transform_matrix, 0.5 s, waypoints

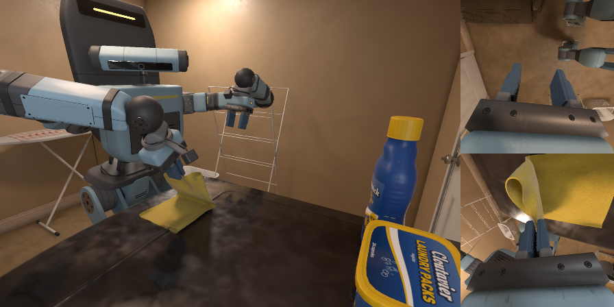R 544 -332 1140, -1 47 -88, 1 -88 -47, 4. L 499 48 1200, -4 -25 -97, -99 17 0, 49. Camera 956 -762 1369, -49 82 -29, 86 51 2
right matrix: 1.000 0.014 -0.005 0.544 0.015 -0.881 0.474 -0.332 0.002 -0.474 -0.881 1.140; gripper: 0.004
left matrix: -0.162 -0.986 -0.043 0.499 -0.953 0.167 -0.253 0.048 0.257 0.000 -0.966 1.200; gripper: 0.049

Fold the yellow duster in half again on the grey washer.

right matrix: 1.000 0.007 -0.007 0.544 0.010 -0.787 0.616 -0.378 -0.001 -0.616 -0.787 1.110; gripper: 0.000
left matrix: -0.160 -0.986 -0.042 0.500 -0.953 0.166 -0.252 0.048 0.255 0.000 -0.967 1.200
